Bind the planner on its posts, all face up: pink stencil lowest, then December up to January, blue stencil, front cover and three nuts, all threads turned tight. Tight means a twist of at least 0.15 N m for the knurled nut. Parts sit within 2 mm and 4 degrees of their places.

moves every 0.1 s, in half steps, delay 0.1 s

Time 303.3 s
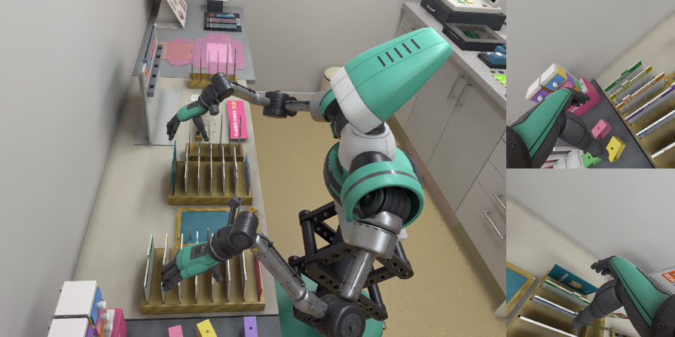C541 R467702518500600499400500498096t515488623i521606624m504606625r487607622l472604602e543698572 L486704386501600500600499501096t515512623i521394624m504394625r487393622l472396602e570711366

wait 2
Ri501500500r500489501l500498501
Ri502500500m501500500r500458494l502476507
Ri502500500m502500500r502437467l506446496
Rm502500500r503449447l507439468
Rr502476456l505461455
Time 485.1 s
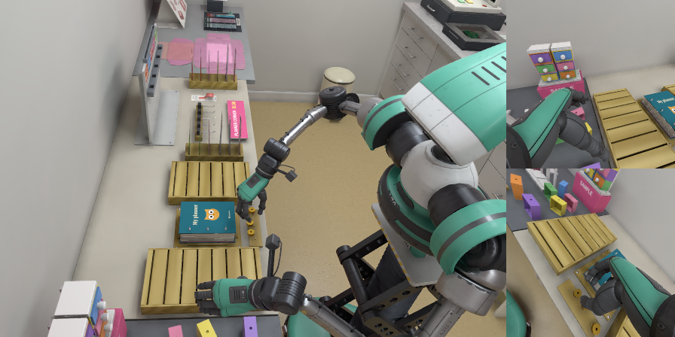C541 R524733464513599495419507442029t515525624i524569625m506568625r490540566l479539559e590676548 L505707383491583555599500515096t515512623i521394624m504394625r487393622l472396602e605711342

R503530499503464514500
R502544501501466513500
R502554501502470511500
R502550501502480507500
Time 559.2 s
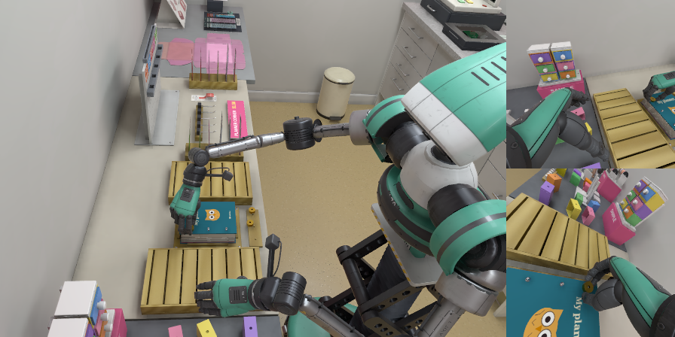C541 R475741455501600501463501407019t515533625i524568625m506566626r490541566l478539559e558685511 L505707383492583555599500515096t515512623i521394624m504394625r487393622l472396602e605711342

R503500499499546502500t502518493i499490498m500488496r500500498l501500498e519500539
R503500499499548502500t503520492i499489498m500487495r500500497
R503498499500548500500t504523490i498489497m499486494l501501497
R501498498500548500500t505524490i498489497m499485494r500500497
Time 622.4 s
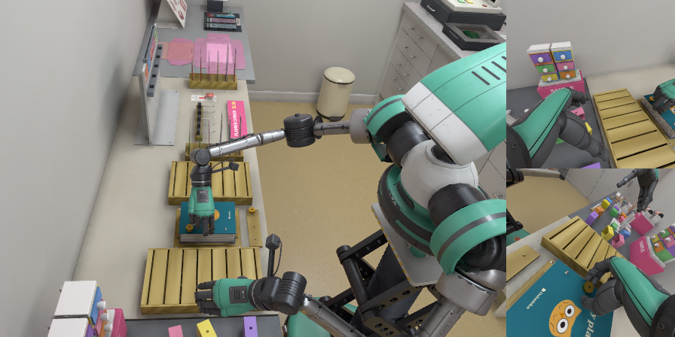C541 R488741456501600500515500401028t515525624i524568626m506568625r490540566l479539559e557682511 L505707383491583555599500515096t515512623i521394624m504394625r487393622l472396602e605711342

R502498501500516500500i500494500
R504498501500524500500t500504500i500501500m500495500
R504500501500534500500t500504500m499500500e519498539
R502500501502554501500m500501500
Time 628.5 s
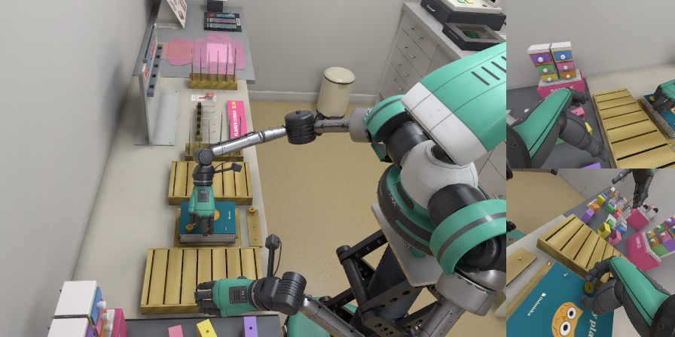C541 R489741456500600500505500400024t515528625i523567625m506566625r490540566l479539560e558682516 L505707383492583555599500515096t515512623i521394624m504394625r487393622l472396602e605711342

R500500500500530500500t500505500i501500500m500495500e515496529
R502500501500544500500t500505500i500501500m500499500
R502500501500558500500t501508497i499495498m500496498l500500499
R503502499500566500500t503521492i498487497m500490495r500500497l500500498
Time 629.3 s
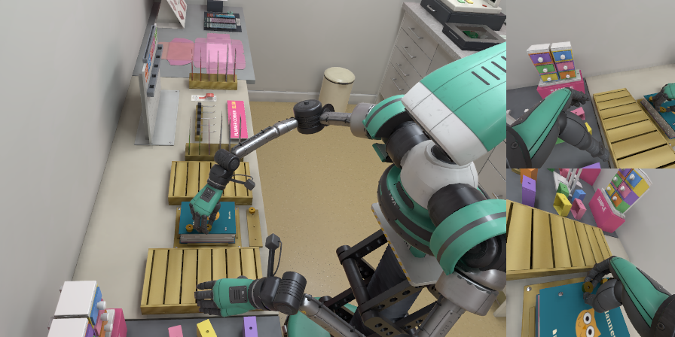C541 R489741456500600500433500426014t512534624i523563625m506561624r490540563l479539557e567680530 L505707383492583555599500515096t515512623i521394624m504394625r487393622l472396602e605711342

R501500496500568500500r500500497l501501498
R501500496500568500500r500500497l500500498e495510490
R500500496500568500500
R500500496502568501500t509534483r500501497l500500498
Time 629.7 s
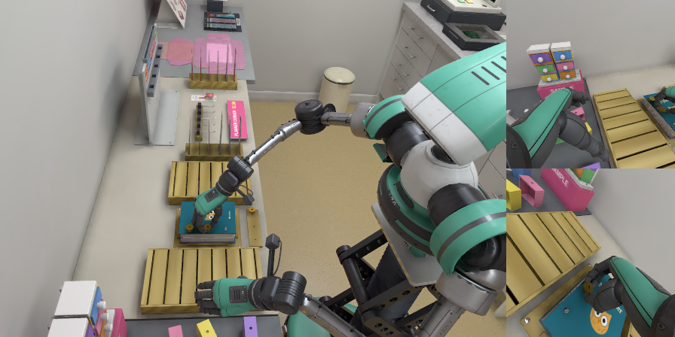C541 R489741456500600499405500468013t512534624i523563625m506561624r490540559l479540554e567682529 L505707383492583555599500515096t515512623i521394624m504394625r487393622l472396602e605711342

R500500496502568501500
R498498495502552501500
Rr500501499l500501499
hold
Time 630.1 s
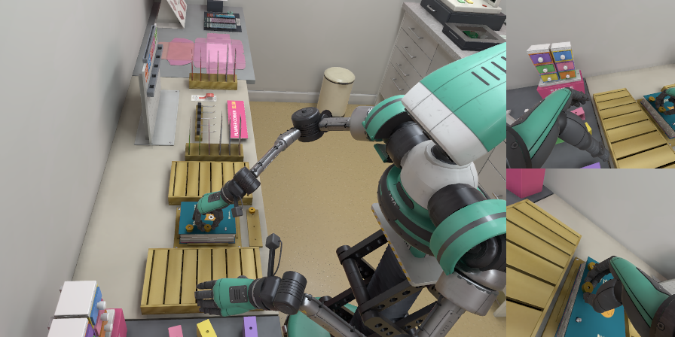C541 R489741456500600499400500507013t513533624i523563625m506561624r490541557l479540552e565685524 L505707383491583555599500515096t515512623i521394624m504394625r487393622l472396602e605711342

hold
R499498497500506500500t509534483r499502499l500501499
R499498497500524500500
R500498496501542498500
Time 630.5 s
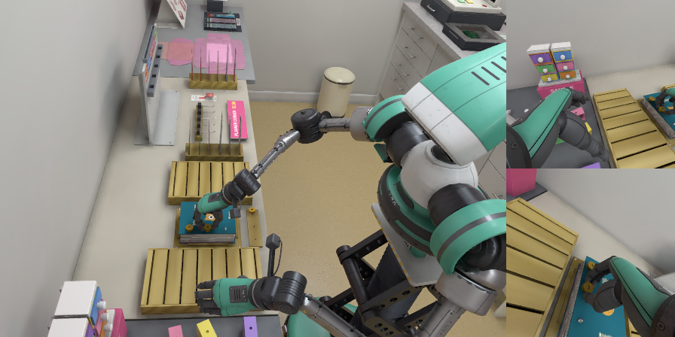C541 R489741456499600499401499511013t513534624i523563625m506561624r490542556l478542551e565686523 L505707383491583555599500515096t515512623i521394624m504394625r487393622l472396602e605711342

R498498495501550498500e480508456
R498498495500552500500
R497498497500552500500
R497498497501552498500
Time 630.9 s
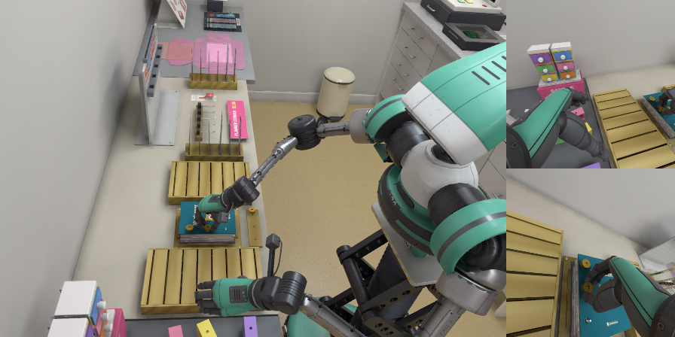C541 R489741455499600499412500548014t514533624i523564625m506560624r490543556l478542551e561689513 L505707383491583555599500515096t515512623i521394624m504394625r487393622l472396602e605711342

R495498496503554499500
R495498496502554501500
R495498496500552500500
R494498498501546498500m499486494e484498451
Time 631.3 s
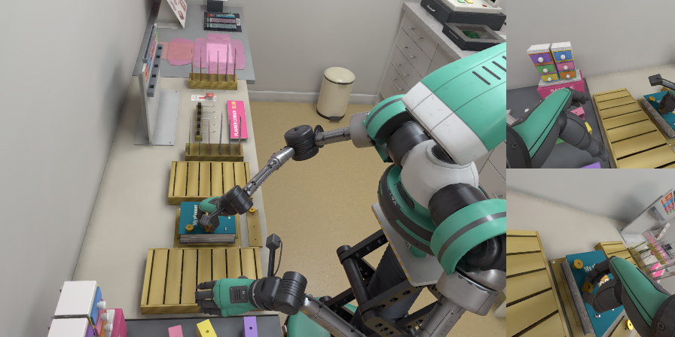C541 R489741455499600500438500578014t513533624i523563625m506560624r490543556l478542551e558691502 L505707383491583555599500515096t515512623i521394624m504394625r487393622l472396602e605711342

R496498499501528498500
R496498499
hold
hold
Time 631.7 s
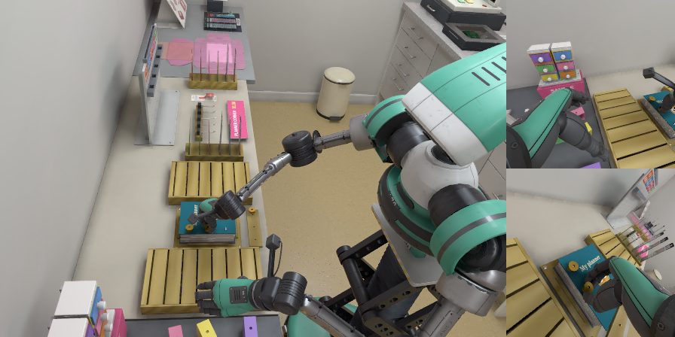C541 R489741455499600500452500588013t513533624i523563625m504560625r490543556l478542551e557691499 L505707383491583555599500515096t515512623i521394624m504394625r487393622l472396602e605711342

R500500500500500500500
hold
Ri498480492
hold
Rt506528488i498483494m501490495
R496498500501496498500t502511496i498494498m500496498
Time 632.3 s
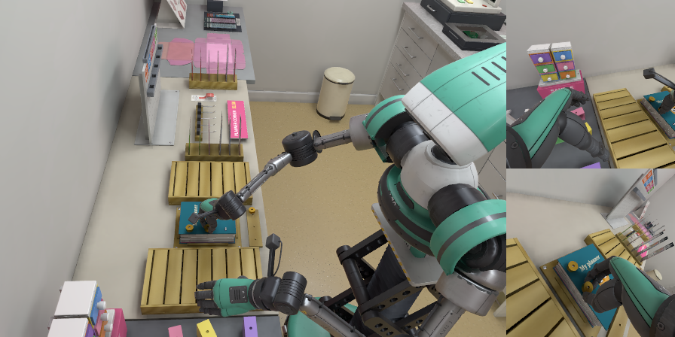C541 R490741455499600500452499588013t514534624i524564625m504559624r490543556l478542551e557691499 L505707383491583555599500515096t515512623i521394624m504394625r487393622l472396602e605711342

R494498500501492498500t499500500i499501500m500501500
R494498498499488497500t500499500i499502500m499501500
R496498499499482497500t500499500i500502500m500502500
R498498499501452498500t501499500i500503500m500502500
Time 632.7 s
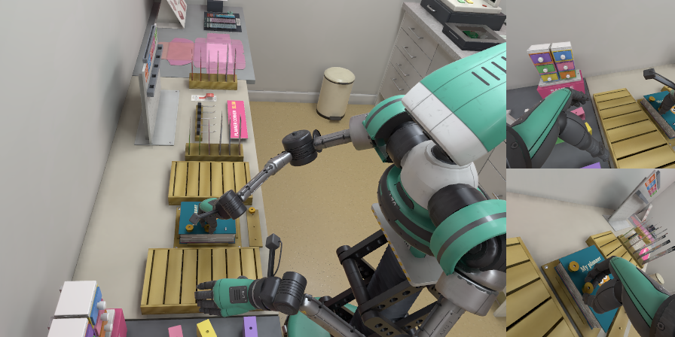C541 R489741455499600500446500584018t513530624i523565626m504562625r490543556l478542551e557691501 L505707383491583555599500515096t515512623i521394624m504394625r487393622l472396602e605711342

R500498500501420498500t501496500i500505500m500505500r500499501l500500501
R502498501499404497500t502493500i500505500m501508500r500498504l500498503e524478590
R503500503499400497500t502493500i500502500m502507500l501498505
R503500503500400500500t501496500i501500500m502503500r500499506l501499503
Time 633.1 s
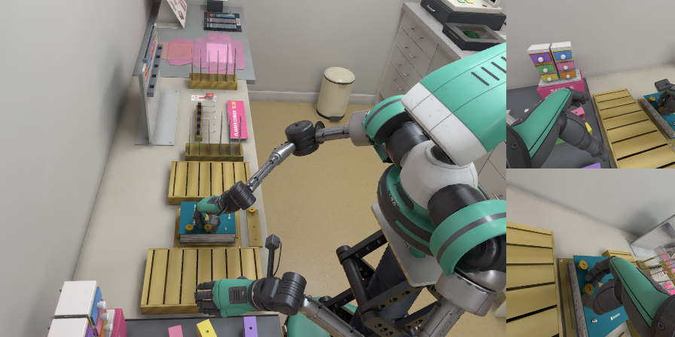C541 R489740455500600500408500539029t514525624i523570626m505569625r490542558l478541553e562687518 L505707383492583555599500515096t515512623i521394624m504394625r487393622l472396602e605711342

R503500503498400499500t500499500l501498503
R503500503499402497500t500501500l501498503
R501500503498406499500r500500502l501499504e512466537
R499500504498412499500r500500502
